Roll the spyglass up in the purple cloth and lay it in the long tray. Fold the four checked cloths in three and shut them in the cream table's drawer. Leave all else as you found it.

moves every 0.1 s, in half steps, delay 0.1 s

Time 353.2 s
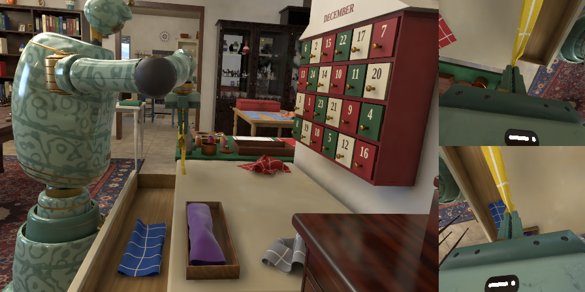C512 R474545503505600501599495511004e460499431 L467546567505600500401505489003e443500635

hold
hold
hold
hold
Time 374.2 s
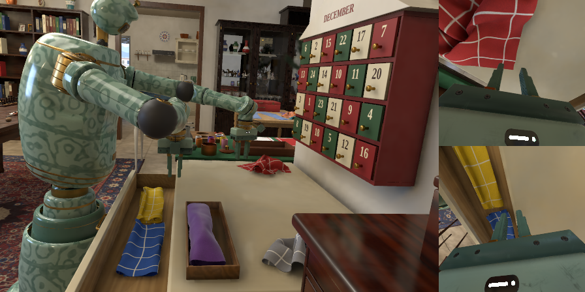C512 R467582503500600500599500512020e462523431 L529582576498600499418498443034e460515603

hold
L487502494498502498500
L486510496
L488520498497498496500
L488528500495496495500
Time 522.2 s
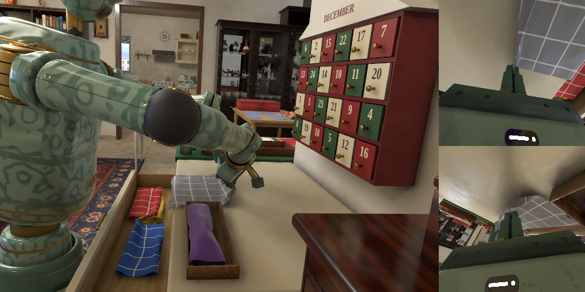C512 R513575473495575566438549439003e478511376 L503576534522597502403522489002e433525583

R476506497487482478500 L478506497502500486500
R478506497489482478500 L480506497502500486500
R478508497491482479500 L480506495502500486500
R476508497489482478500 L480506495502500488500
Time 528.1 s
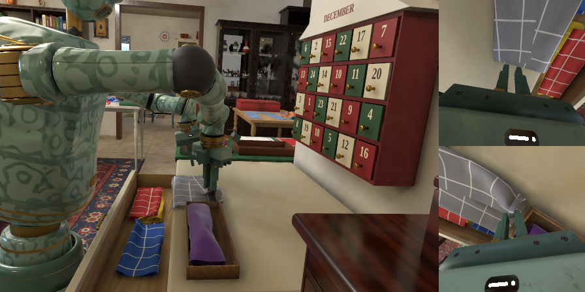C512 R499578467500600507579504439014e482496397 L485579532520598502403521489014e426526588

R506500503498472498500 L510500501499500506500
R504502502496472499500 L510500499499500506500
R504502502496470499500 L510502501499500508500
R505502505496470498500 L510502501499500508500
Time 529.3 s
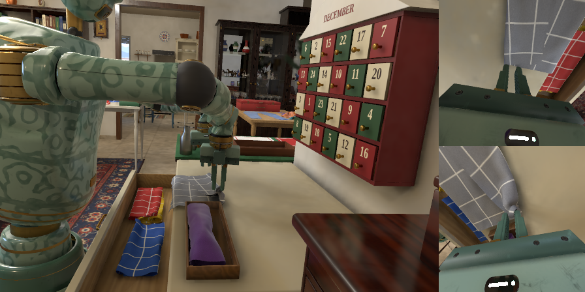C512 R505579470500600501600500498014e483502402 L494580533503600500401503489014e435525582

R504504502498480500500 L508500501499500504500
R502502500500488498500 L506500499500500502500
R498502500500494498500
L498500500500500500500
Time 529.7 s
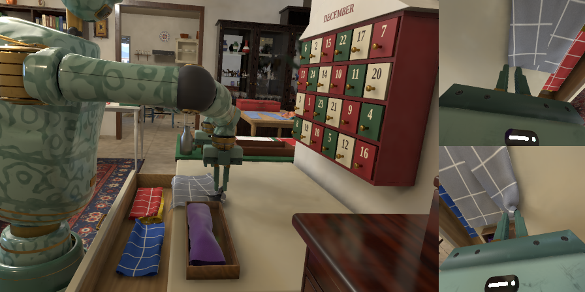C512 R506579471500600500599500511014e483504403 L496580533500600500401500489014e437525580

R496500499
hold
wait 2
R498500500
hold
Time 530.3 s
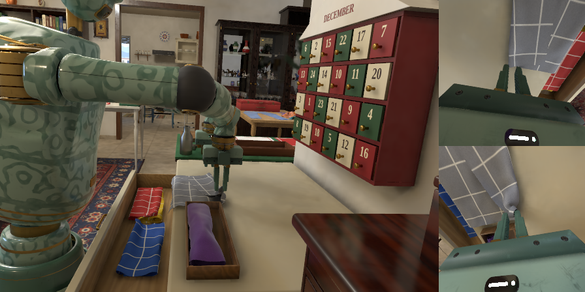C512 R506580471500600500599500511014e483504403 L496580533500600500401500489014e437525580

hold
hold
R496498499500500500493
R496498499500500500493
hold
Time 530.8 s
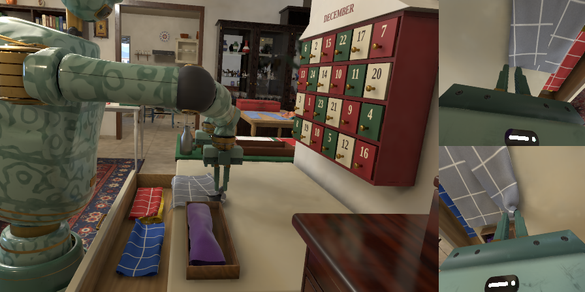C512 R506579471500600500599500511004e483503404 L496580533500600500401500489014e437525580

R496500499500500500495
hold
hold
hold
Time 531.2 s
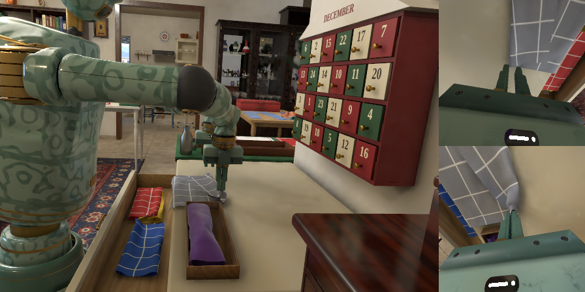C512 R506579471500600500599500511003e483503404 L496580533500600500401500489014e437525580

hold
R496500499500504500500
R494500499502510500500
R492500499502518500500
R490500499504522501500e500506512
R488500498504526502500
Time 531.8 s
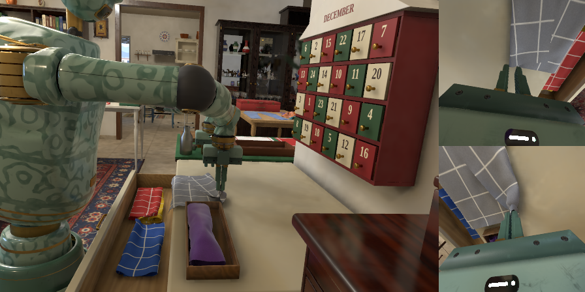C512 R505579471499600501600501502003e483502403 L496580533500600500401500489014e437525580

R488498498504528502500
R488498498504530502500
R490500501504530502500
R490500501504530502500
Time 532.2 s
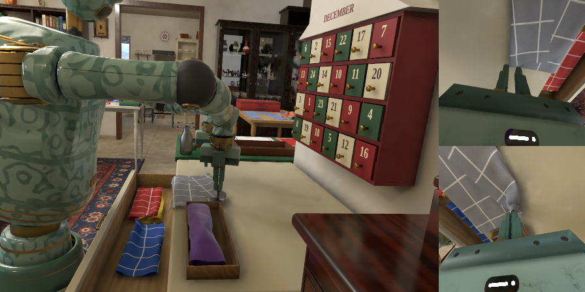C512 R504579471498600504598503482003e483501402 L496580533500600500401500489014e437525580

R488500498504530502500
R488500498506528503500
R488500500506528503500
R488500500504530502500
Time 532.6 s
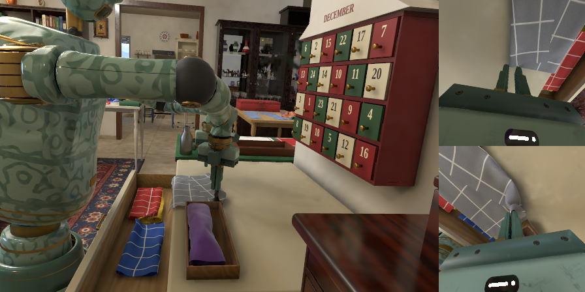C512 R502579471497600508592506461003e483500400 L496580533500600500401500489014e437525580

R488500498504530501500
R488500498504528501500
R488500498504528502500
R490500501504530502500
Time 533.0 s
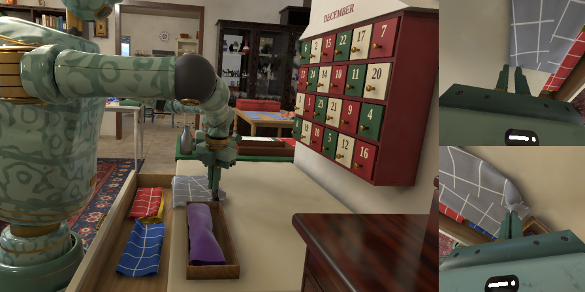C512 R500579471498599511582508443003e483498398 L496580533500600500401500489014e437525580

R488500500506528503500
R488500500508528501500
R490502499510528501500
R490502501510528501500
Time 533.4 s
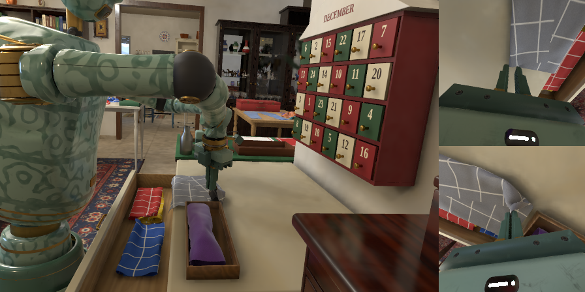C512 R499579471499599516568512427003e482498395 L496580533500600500401500489014e437525580

R490504501510528501500
R490504501508528499500
R490506501510528499500
R490506501510528499500e501512496
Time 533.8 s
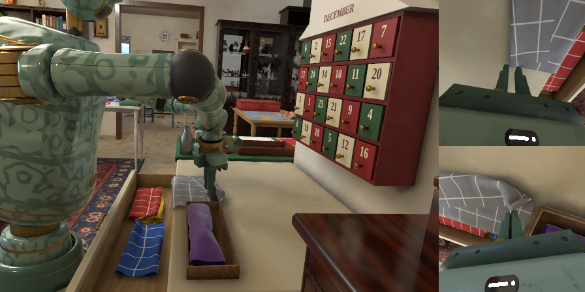C512 R497580472503597523551518416003e482497392 L496580533500600500401500489014e437525580

R490508499510526501500e501512496
R490508499510526501500e501516496
R488510498510528501500e501520496
R488510500510528501500e501522496
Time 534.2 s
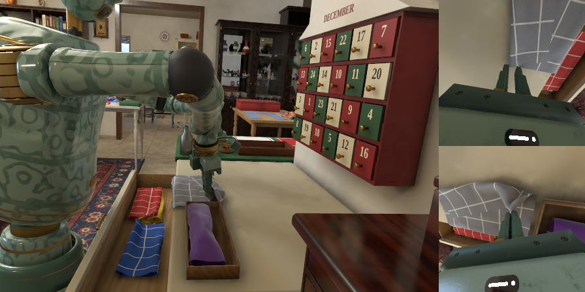C512 R496581472507596529534525409003e482497390 L496580533500600500401500489014e437525580

R488510500510526499500e501524496
R488512498510520499500
R488514496508512497500
R486516498508506497500
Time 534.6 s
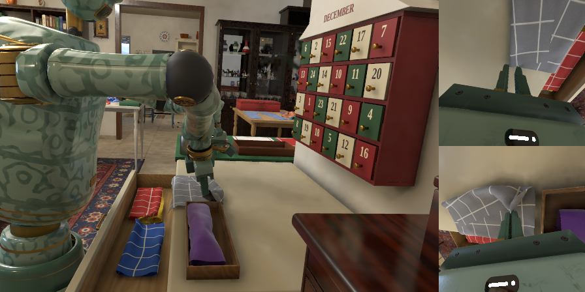C512 R495583472513593534518531407003e482500387 L496580533500600500401500489014e437525580

R484518498508500497500
R488516498508498497500
R490512499
R492506499
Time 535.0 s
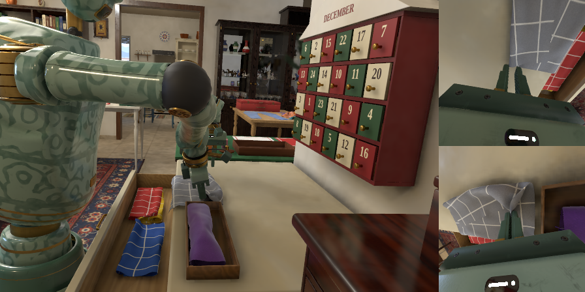C512 R493586471515591539518536409003e481504385 L496580533500600500401500489014e437525580

hold
hold
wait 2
R494500497498500500500
R493498495496502499500
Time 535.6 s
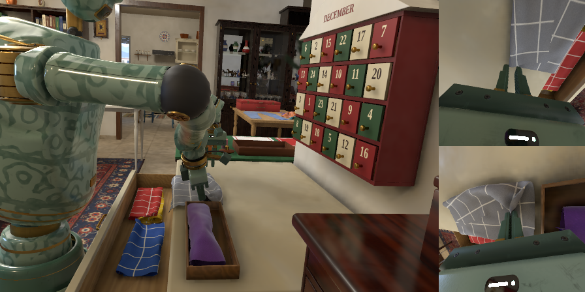C512 R493587471515591539518536409003e481504385 L496580533500600500401500489014e437525580

R489494491492502499500
R487492488490502499500
R488492486488502498500
R486494484488502498500
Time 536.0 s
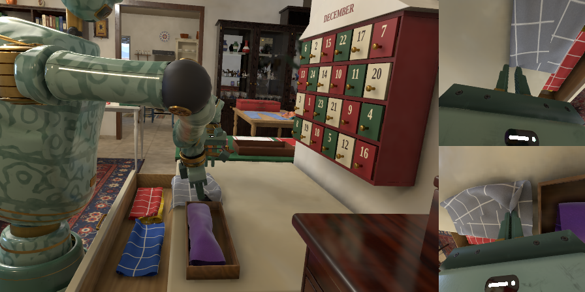C512 R492585470516592535518532407003e481501386 L496580533500600500401500489014e437525580

R488494484488502496500
R488496482491502495500
R488498482493502495500
R488500482493502495500
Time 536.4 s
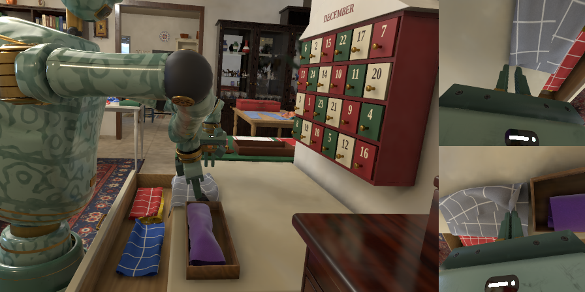C512 R490584466519594527517524404003e481497387 L496580533500600500401500489014e437525580

R490500487494502497500
R491500493496502498500
hold
hold
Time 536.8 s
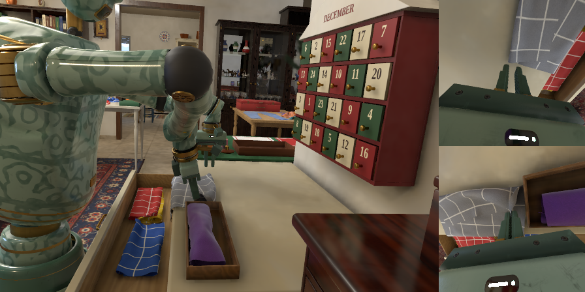C512 R489583464521595524516520403003e481496388 L496580533500600500401500489014e437525580

R496502499
hold
hold
hold
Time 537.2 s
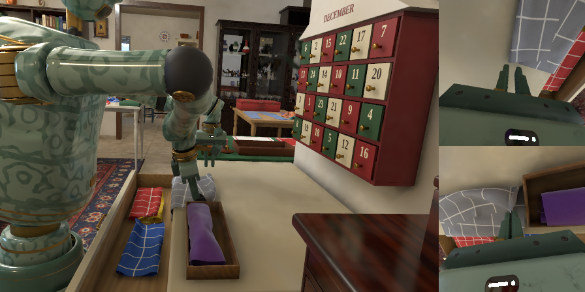C512 R489583464521595524516520403003e481496388 L496580533500600500401500489014e437525580

hold
R494502499
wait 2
R496502499
hold
R496500499500502502500
R498498500501504504500
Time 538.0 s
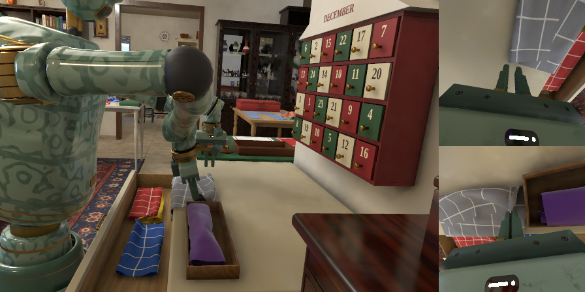C512 R488584464521595524516520403003e481496388 L496580533500600500401500489014e437525580

R500494502507508509500
R501490504510512513500
R506486503512516516500
R507482505514516518500
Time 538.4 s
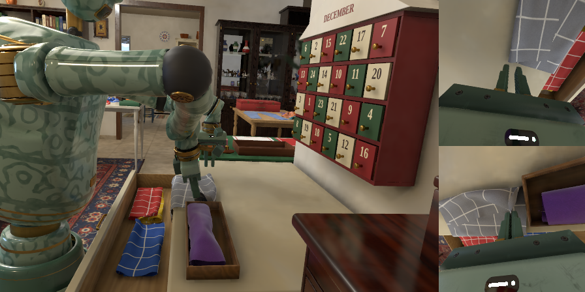C512 R489582465516595527508527404003e481496384 L496580533500600500401500489014e437525580

R505480505516516520500
R505480505516518520500
R507480505516520520500
R507480505514518520500
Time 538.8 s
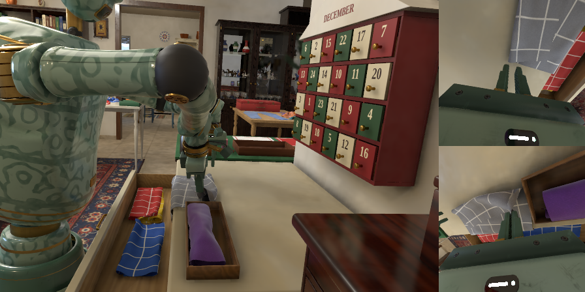C512 R492577466507593536491537408002e479497378 L496580533500600500401500489014e437525580

R508480503512518520500
R507478505510520519500
R507478505510520519500
R507478505510518519500
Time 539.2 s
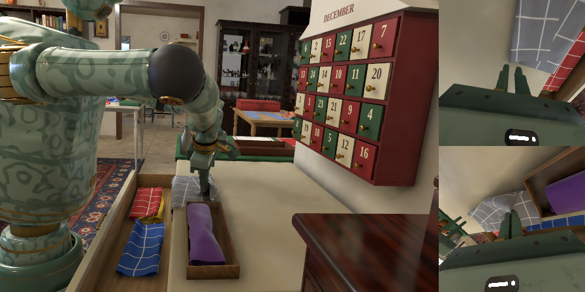C512 R494572467499590544472542414002e478497375 L496580533500600500401500489014e437525580

R506482503508516517500
R502486500507512511500
R500492500503506504500
R498498500502502502500
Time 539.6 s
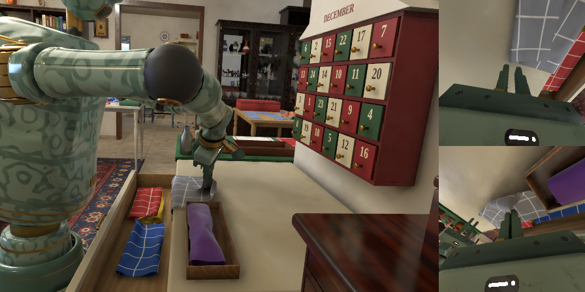C512 R496569467495587550460544419002e477497373 L496580533500600500401500489014e437525580

hold
hold
hold
R492502499499498496500
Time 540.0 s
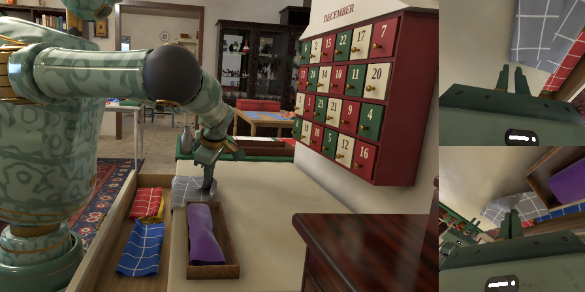C512 R497568467494586550459544420002e477498373 L496580533500600500401500489014e437525580

R488504500497496494500
R482508500494490487500
R478512499492486481500
R476514499491482479500
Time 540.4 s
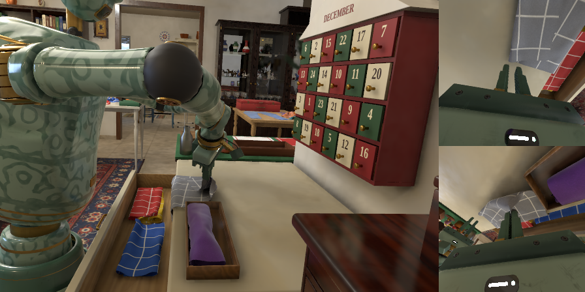C512 R495569467496588548464544417002e478497374 L496580533500600500401500489014e437525580

R476516497491482479500
R476516497491482479500e509500527
R474518497490482481500
R474520497488484480500
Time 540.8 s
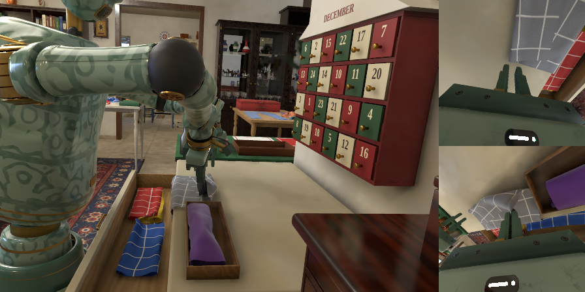C512 R490573467505591541484542410002e479494378 L496580533500600500401500489014e437525580

R474522497488484480500
R476524497490484483500
R478526495490484483500
R478526495490484485500
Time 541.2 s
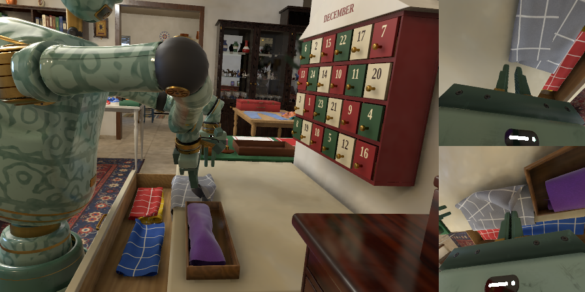C512 R486577466513593535500536407002e480495382 L496580533500600500401500489014e437525580

R478524495488486484500
R478526495487488488500
R482526496489488491500
R486520496491492493500
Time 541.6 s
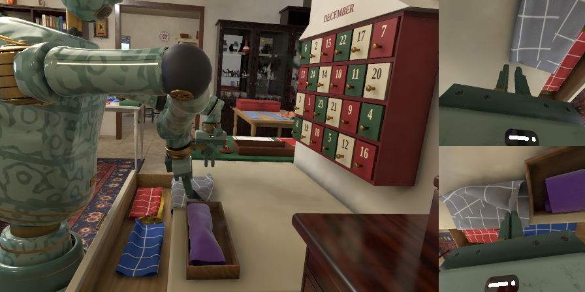C512 R483582465519594529513527405003e481496387 L496580533500600500401500489014e437525580

R490512497495496495500
R492506499498498498500
hold
hold
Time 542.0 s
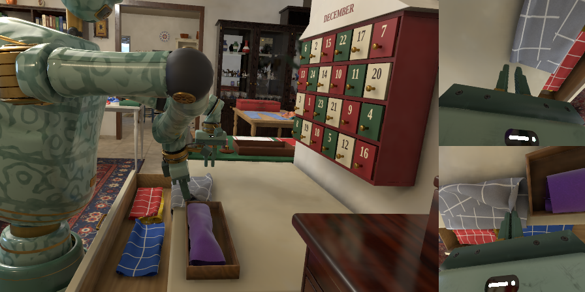C512 R482584465521594527517524404003e482497389 L496580533500600500401500489014e437525580

hold
R496502499498500500528
hold
hold
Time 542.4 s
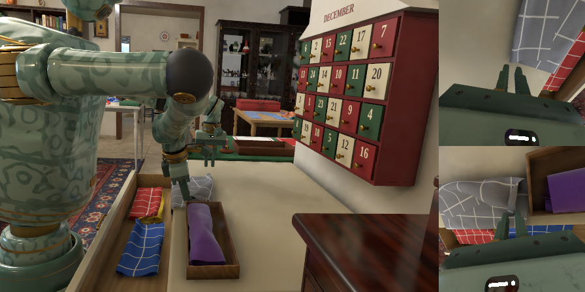C512 R482584465520594526517523404031e482497389 L496580533500600500401500489014e437525580

hold
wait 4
R494500499
R494498501498500502500
R496494503493500505500
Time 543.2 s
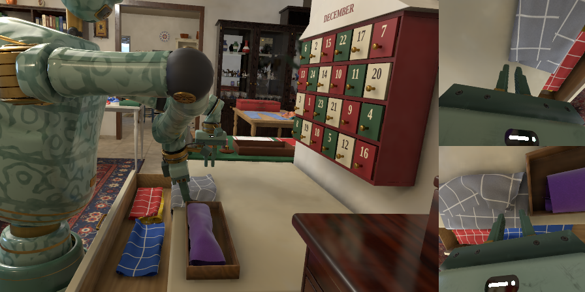C512 R482584465520594526516523404031e482496389 L496580533500600500401500489014e437525580

R498488504491502507500
R498482504489502507500
R498480500487502504500
R500478500487502504500
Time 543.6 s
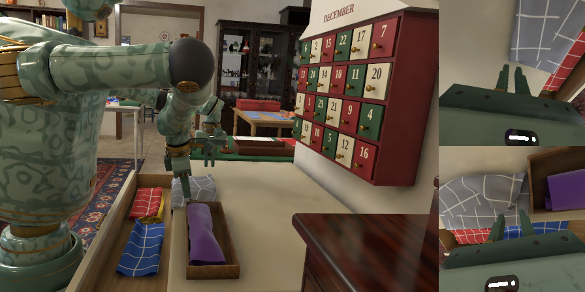C512 R482581466516597519514516402031e482491394 L496580533500600500401500489014e437525580

R502476498489502507500
R502480500491502505500
R500486500494500503500
hold
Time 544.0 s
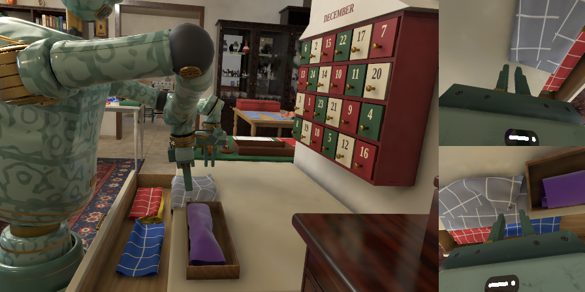C512 R483576466513598512513511401031e481486397 L496580533500600500401500489014e437525580

R496498499
hold
hold
R498502500500496500505 L498500500500500500522
R500500498498492500500
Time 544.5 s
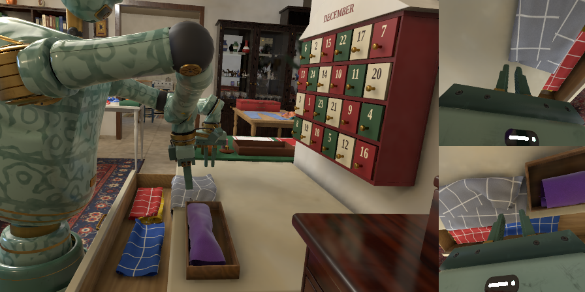C512 R483576466512599512513510401031e481485397 L496580533500600500401500489014e437525580

R502498498496484499500 L496500498
R504498501496478499500 L497498496
R506500501496474499500 L497498496
R508500499494472501500 L499500496
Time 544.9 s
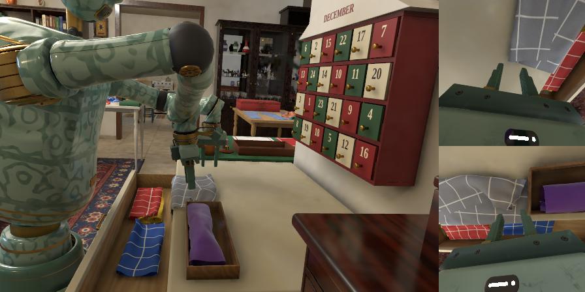C512 R485575466511599511528508404036e481486396 L496580533500600500401500489036e438525580

R508498499494470501500 L497500496
R506498499494470499500 L497500496
R506500499494470499500 L497498496
R506500501494472499500 L499498496
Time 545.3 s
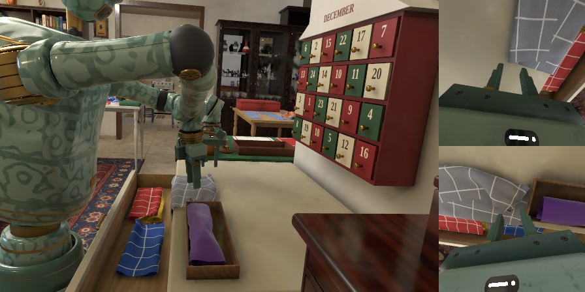C512 R487575466508599509549504413036e481487396 L496580532500600500401500489036e438525580

R506500501496472501500 L499500496
R506502499496472501500 L497500496
R508502499494472499500 L497500496
R506500501494470499500 L499500496
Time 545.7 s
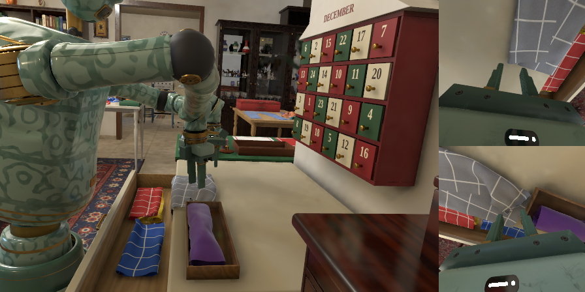C512 R489575466506600507566501424036e482489396 L496580531500600500401500489036e438525580

R506500501496470499500 L499500496
R506502499496472501500 L497500496
R506502499496472499500 L497500496
R506502499496470499500 L497500496
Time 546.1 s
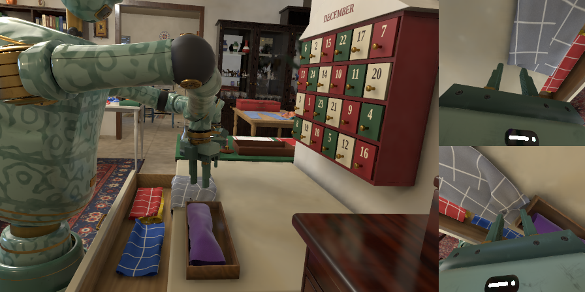C512 R491575466504600505580500440036e482491396 L496580531500600500401500489036e439525579

R506502499498470500500
R506504499498472502500 L499500496
R506504501498472502500 L499500496
R506506501498472500500
